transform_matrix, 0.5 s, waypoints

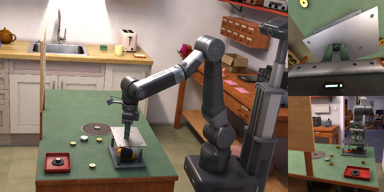R 515 75 123, 0 0 -100, -22 -97 0, 19. Base. Camera 733 1509 798, -18 -93 -32, -98 15 10
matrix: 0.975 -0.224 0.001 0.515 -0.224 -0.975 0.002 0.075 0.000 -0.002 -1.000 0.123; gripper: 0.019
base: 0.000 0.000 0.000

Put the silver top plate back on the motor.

matrix: 0.975 -0.224 0.001 0.515 -0.224 -0.975 0.000 0.074 0.000 -0.001 -1.000 0.113; gripper: 0.008
